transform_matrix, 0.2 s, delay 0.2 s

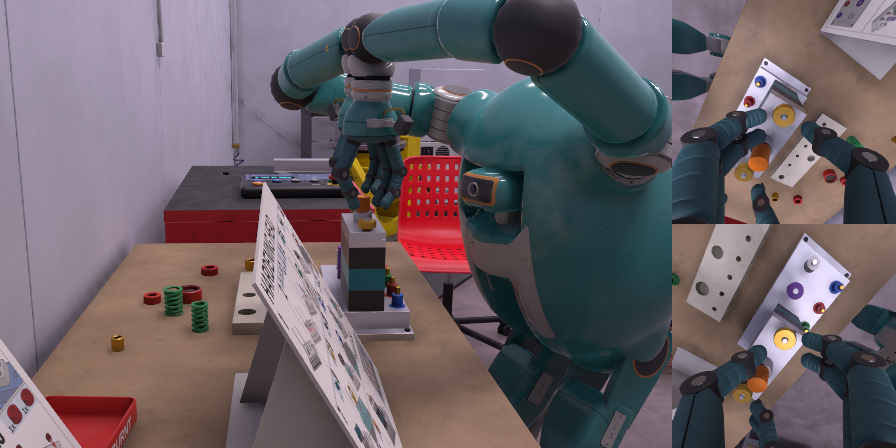R 363 -64 216, 1 0 -100, -95 -31 -1, 34, tips 0 -26 145, 12 25 147, -12 25 147. L 399 38 214, 1 0 -100, 99 17 2, 34, tips 0 26 145, 12 -25 146, -12 -26 147. Base. Camera 876 960 414, -41 -89 -22, -91 41 1
right matrix: 0.309 -0.951 0.014 0.363 -0.951 -0.309 -0.003 -0.064 0.007 -0.012 -1.000 0.216; gripper: 0.034; thumb: 0.000 -0.026 0.145; index: 0.012 0.025 0.147; middle: -0.012 0.025 0.147
left matrix: -0.170 0.985 0.015 0.399 0.985 0.170 0.002 0.038 0.000 0.015 -1.000 0.214; gripper: 0.034; thumb: 0.000 0.026 0.145; index: 0.012 -0.025 0.146; middle: -0.012 -0.026 0.147
base: 0.000 0.000 0.000

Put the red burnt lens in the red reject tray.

right matrix: 0.309 -0.951 0.022 0.362 -0.951 -0.309 -0.004 -0.064 0.010 -0.019 -1.000 0.259; thumb: 0.000 -0.027 0.145
left matrix: -0.170 0.985 0.019 0.398 0.985 0.170 -0.003 0.037 -0.006 0.018 -1.000 0.258; gripper: 0.033; thumb: 0.000 0.025 0.145; middle: -0.012 -0.025 0.146
